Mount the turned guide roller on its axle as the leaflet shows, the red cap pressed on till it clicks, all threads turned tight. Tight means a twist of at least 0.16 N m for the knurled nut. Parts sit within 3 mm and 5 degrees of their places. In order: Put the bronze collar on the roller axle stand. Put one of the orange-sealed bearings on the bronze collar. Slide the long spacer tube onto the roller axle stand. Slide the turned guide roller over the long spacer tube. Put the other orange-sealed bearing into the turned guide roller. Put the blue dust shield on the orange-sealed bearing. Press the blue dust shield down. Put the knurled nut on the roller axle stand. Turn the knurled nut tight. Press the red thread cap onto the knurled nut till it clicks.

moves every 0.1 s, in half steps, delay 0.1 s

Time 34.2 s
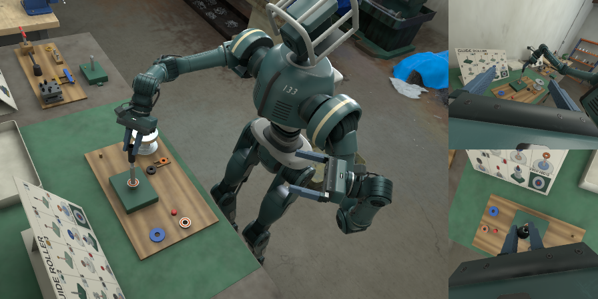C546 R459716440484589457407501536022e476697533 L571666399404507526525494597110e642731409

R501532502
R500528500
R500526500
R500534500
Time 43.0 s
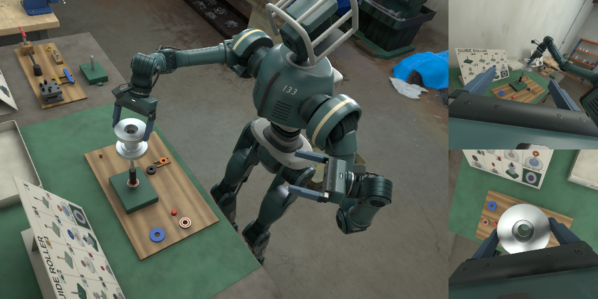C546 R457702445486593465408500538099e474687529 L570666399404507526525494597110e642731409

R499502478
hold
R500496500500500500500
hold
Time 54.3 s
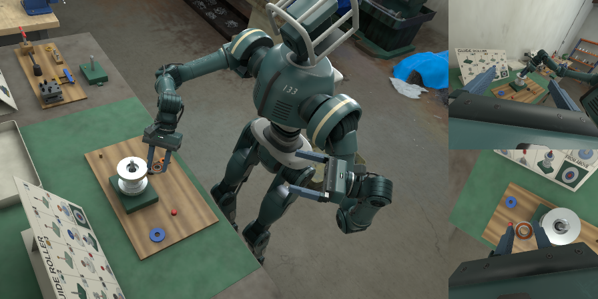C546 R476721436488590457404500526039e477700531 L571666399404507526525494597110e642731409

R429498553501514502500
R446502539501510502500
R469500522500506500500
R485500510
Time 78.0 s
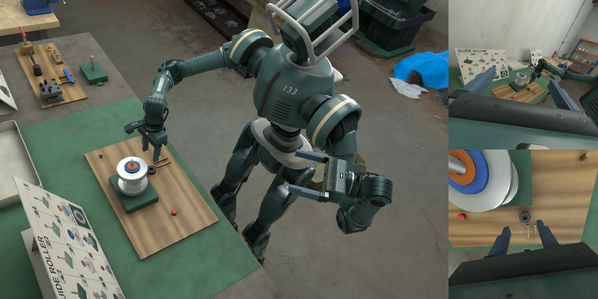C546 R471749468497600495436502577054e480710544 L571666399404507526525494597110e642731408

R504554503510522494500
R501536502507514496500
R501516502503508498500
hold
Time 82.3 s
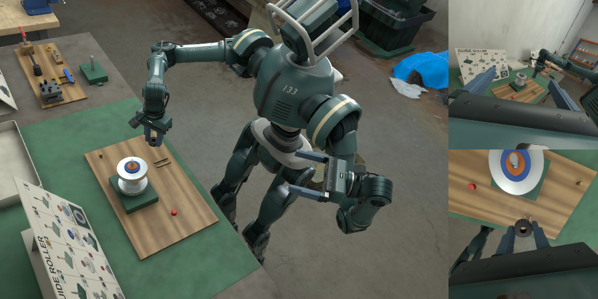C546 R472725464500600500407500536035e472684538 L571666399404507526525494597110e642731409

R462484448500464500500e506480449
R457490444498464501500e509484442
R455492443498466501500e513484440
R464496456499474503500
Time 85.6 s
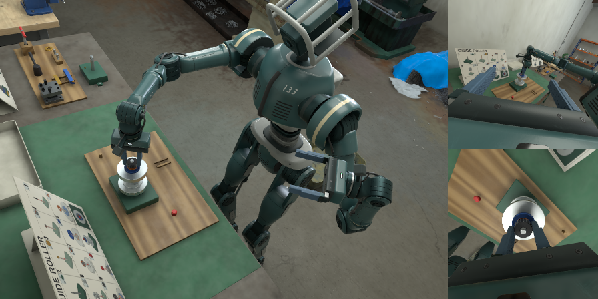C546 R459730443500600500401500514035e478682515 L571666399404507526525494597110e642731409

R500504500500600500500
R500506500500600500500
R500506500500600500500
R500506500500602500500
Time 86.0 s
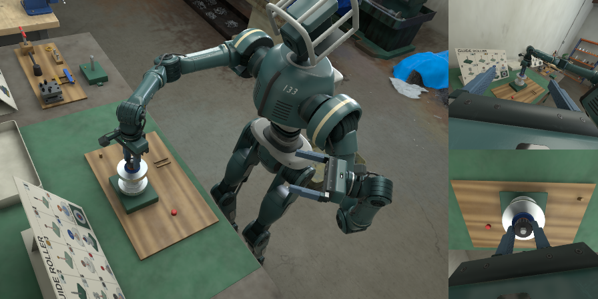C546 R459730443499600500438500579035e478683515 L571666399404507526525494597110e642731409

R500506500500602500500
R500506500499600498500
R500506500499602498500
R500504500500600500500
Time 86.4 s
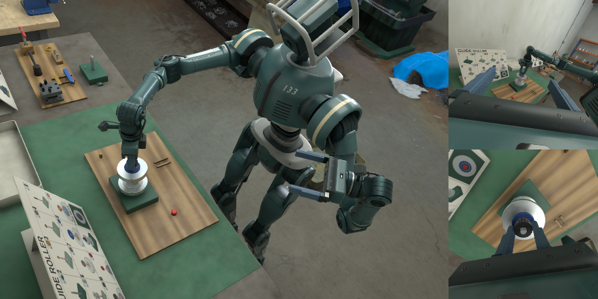C546 R459730443500600500511500599035e478684515 L571666399404507526525494597110e642731409

R500504500500600500500
R500504500500600500500
R500504500499600498500
R500504500499602498500
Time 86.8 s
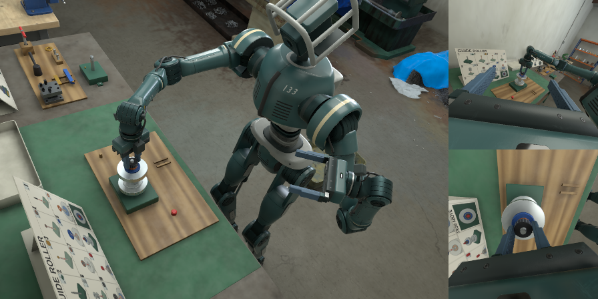C546 R459730443500600500576501565035e479686515 L571666399404507526525494597110e642731409

R500504500500602500500
R500504500502592499500
R500504500502558499500
hold
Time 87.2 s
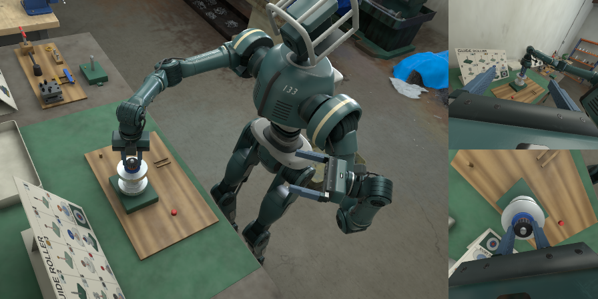C546 R459730443500600500600500507035e479687514 L571666399404507526525494597110e642731409

R500504500500504500500
hold
hold
R500504500500498500510
R499502498500490500500
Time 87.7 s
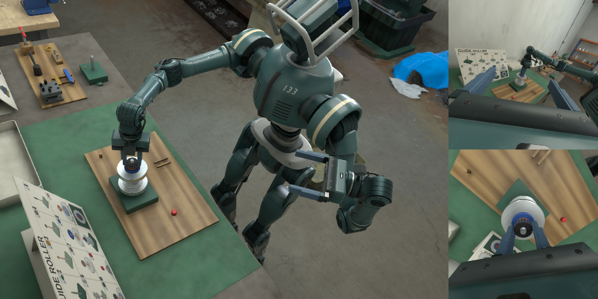C546 R459730443500600500600500505035e479687514 L571666399404507526525494597110e642731409

R499502498500452500500
R500498500500412500500
R500498500500394500500e500498500
R500498500500392500500
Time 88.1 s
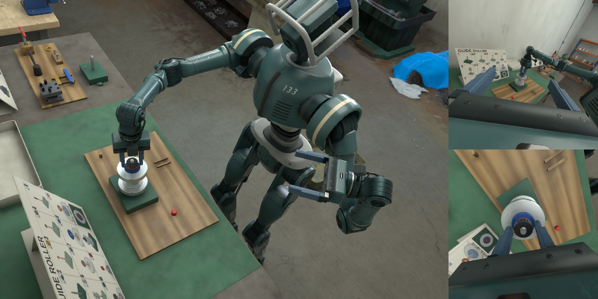C546 R459730443500600500588500548045e479686514 L571666399404507526525494597110e642731409

R500500500500392500500
R500500500500392500500
R500500500500392500500
R500500500500392500500
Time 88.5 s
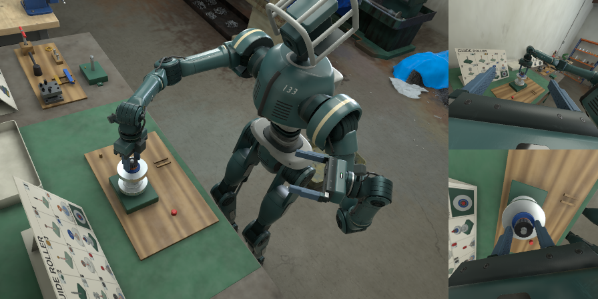C546 R459730443500600500523500597045e479685515 L571666399404507526525494597110e642731409

R500500500500394500500
R500500500500392500500
R500500500500390500500
R500500500500392500500
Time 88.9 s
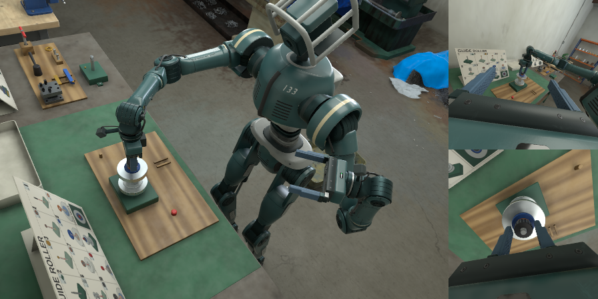C546 R459730443500600500445500583045e478683515 L571666399404507526525494597110e642731409

R500500500500394500500
R500500500500392500500
R500500500500392500500
R500500500500392500500
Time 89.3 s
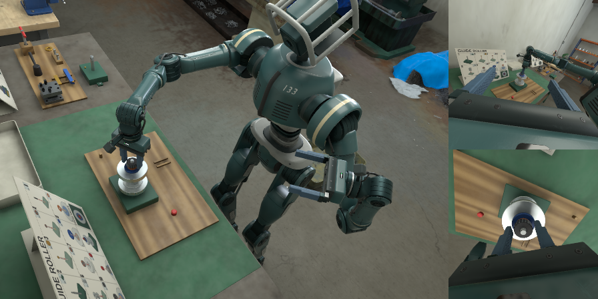C546 R459730443500600500401500516045e478681515 L571666399404507526525494597110e642731409

R500500500500392500500
R500500500500394500500
R500500500500394500500
R500500500500392500500
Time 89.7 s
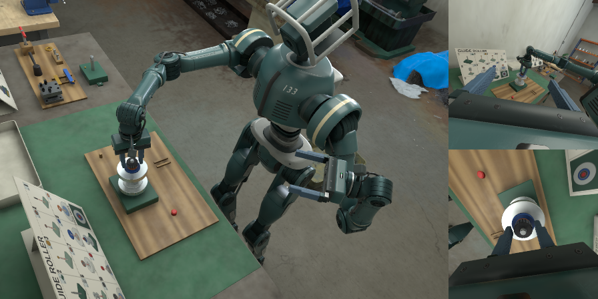C546 R459730443500600500421500439045e478680515 L571666399404507526525494597110e642731409

R500500500500392500500
R500500500500392500500
R498500501500392500500
R498500501500392500500
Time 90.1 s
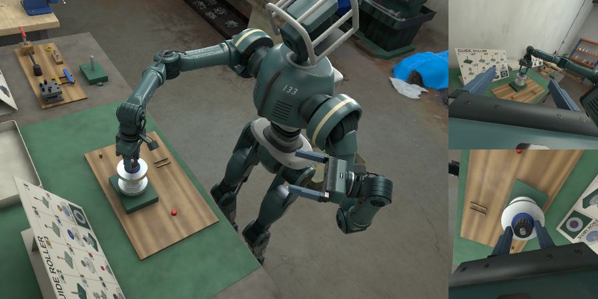C546 R459730443500600500491500400045e477679516 L571666399404507526525494597110e642731409

R500500500500392500500
R500500500500394500500
R500500500500392500500
R500500500501398502479
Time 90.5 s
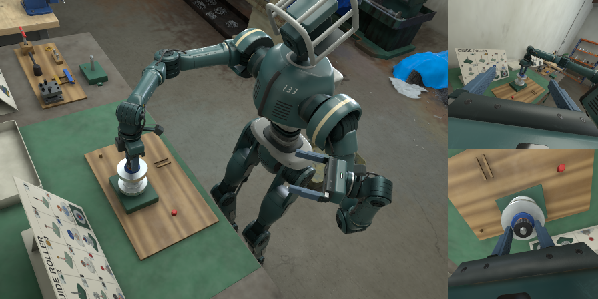C546 R459730443500600500567500426045e477678516 L571666399404507526525494597110e642731409

R500500500501438502500
R500498500500484500500
R499500498500542500500
R500500500500588500500
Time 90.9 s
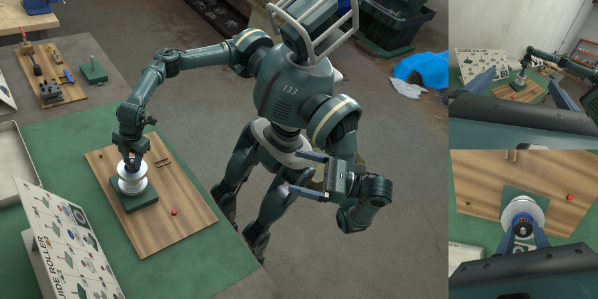C546 R459730443500600500587500451035e477678516 L571666399404507526525494597110e642731409

R500500500500606500500
R500500500500610500500
R500500500499608498500e501512497
R499500498499608498500
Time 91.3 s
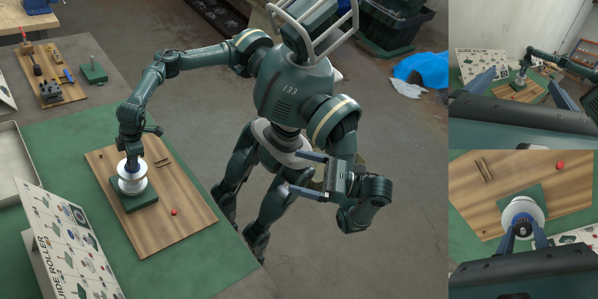C546 R459731443500600500526500404035e478679516 L571666399404507526525494597110e642731409

R499500498500610500500
R499500498498610501500
R499500498498608501500
R499500498500608500500
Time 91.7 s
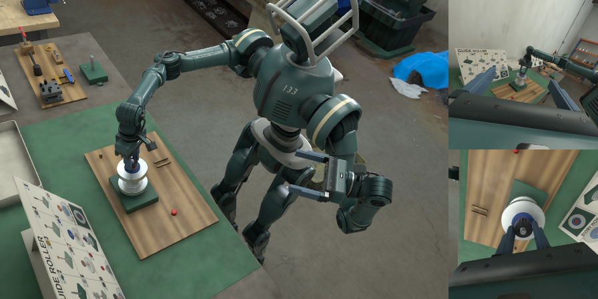C546 R459731443500600500447500415035e478681515 L571666399404507526525494597110e642731409

R499500498500610500500
R499500498500610500500
R499500498500608500500
R499500498500608500500
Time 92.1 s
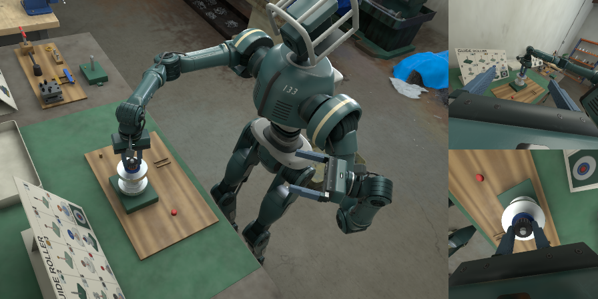C546 R459731443500600500402500482035e478681515 L571666399404507526525494597110e642731409

R499500498500610500500
R499500498500608500500
R499500498498608501500
R499500498498608501500
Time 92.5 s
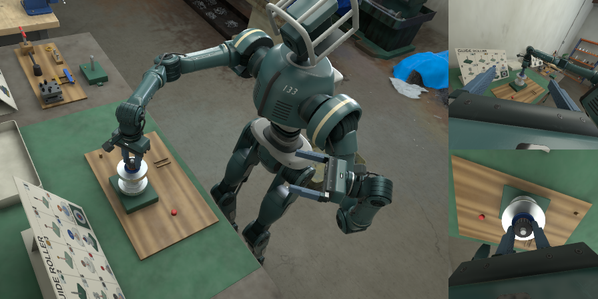C546 R459731443500600500420500560035e478683515 L571666399404507526525494597110e642731409

R499500498500610500500
R499500498500610500500
R499500498500610500500e503512498
R499500498500608500500
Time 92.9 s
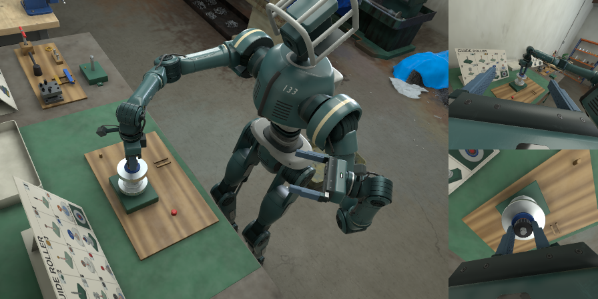C546 R459731443500600500491500600035e478684515 L571666399404507526525494597110e642731409

R499500498500608500500
R499500498500610500500
R499500498500608500500
R500500500500608500500
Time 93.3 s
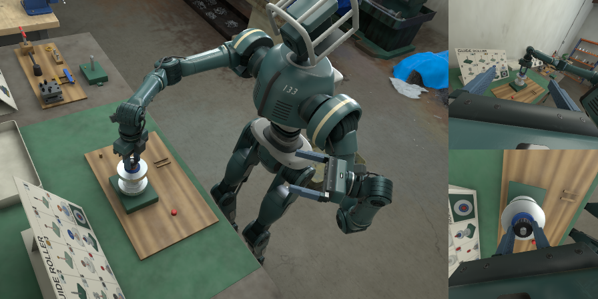C546 R459731443500600500567500574035e479686515 L571666399404507526525494597110e642731409

R500500500500608500500
R500500500500600500500
R500500500500562500500
R500500500500522500500
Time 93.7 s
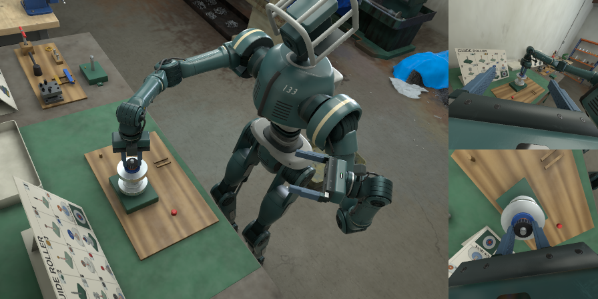C546 R459731443500600500600500508035e479687514 L571666399404507526525494597110e642731409

R500500500500504500500
hold
R500500500500500500511
R500500500500498500500
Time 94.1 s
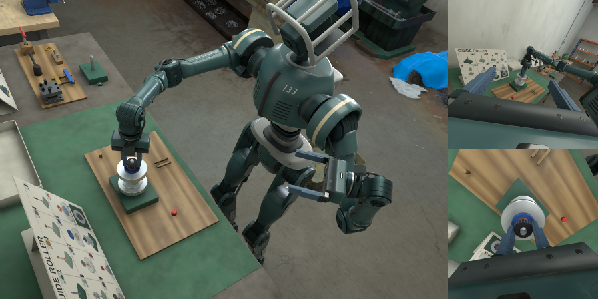C546 R459731443500600500600500504035e479687514 L571666399404507526525494597110e642731409

R500500500500490500500
R500500500500454500500
R500500500500414500500
R498498501500396500500
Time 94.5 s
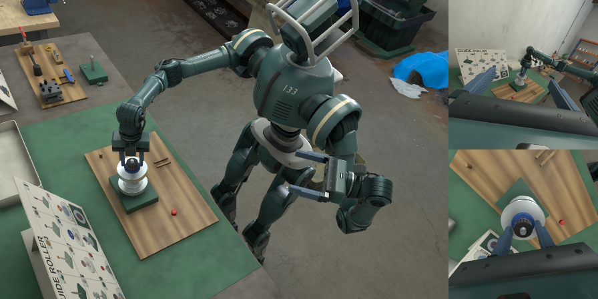C546 R459731443500600500596500528046e479687514 L571666399404507526525494597110e642731409

R498498501500392500500
R500500500500392500500
R500502500500390500500
R502500499500390500500
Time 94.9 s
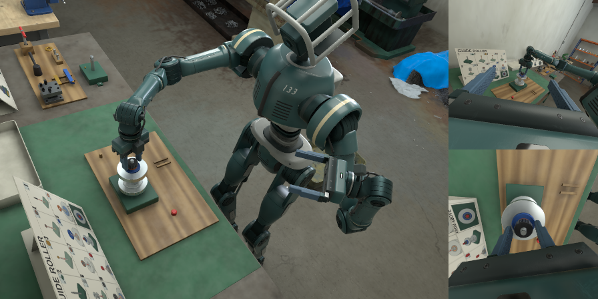C546 R459731443500600500545500590046e478685515 L571666399404507526525494597110e642731409

R499500498500392500500
R499498498500392500500
R502500499500392500500
R500500500498390501500
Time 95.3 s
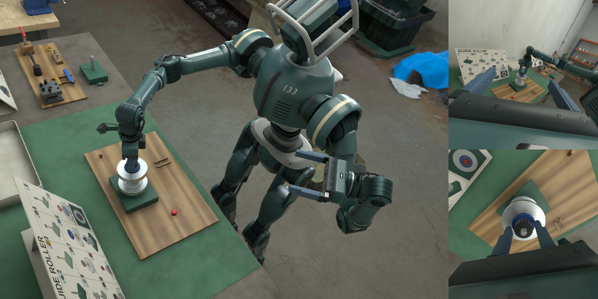C546 R459731443500600500464500593046e478683515 L571666399404507526525494597110e642731409

R500500500498392501500
R500500500500392500500
R500500500500392500500
R500500500500392500500
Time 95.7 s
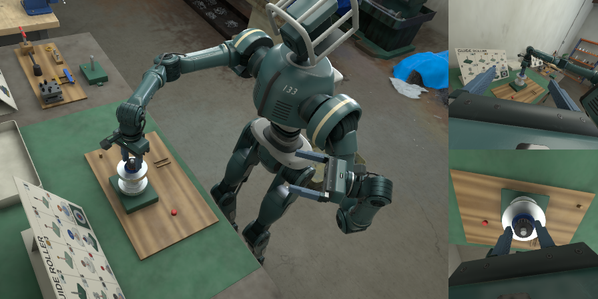C546 R459731443500600500407500537046e478681515 L571666399404507526525494597110e642731409

R500500500500392500500
R500500500500392500500
R500500500500392500500
R500500500500392500500
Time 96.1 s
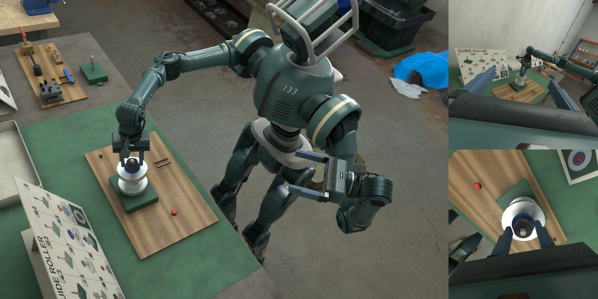C546 R459731443500600500410500457046e478680515 L571666399404507526525494597110e642731409

R500498500500392500500
R500498500500392500500
R498500501500392500500
R498502501500392500500
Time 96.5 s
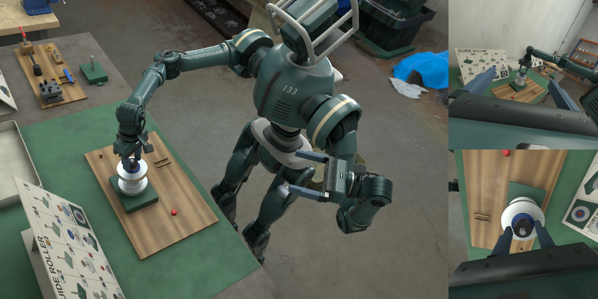C546 R459731442500600500470500405046e478679515 L571666399404507526525494597110e642731409

R500500500500392500500
R502500499500392500500
R500500500500394500500
R500500500500392500500
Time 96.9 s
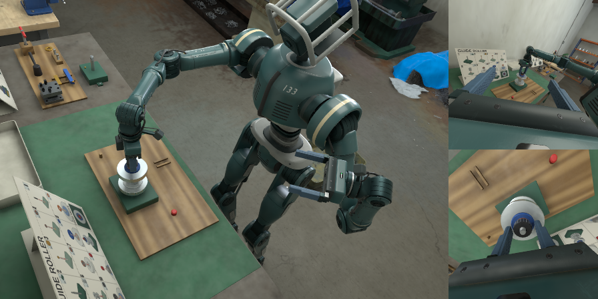C546 R459731443500600500550500413046e477678515 L571666399404507526525494597110e642731409

R500500500500400500478
R500500500500438500500
R500500500500484500500
R500500500500542500500
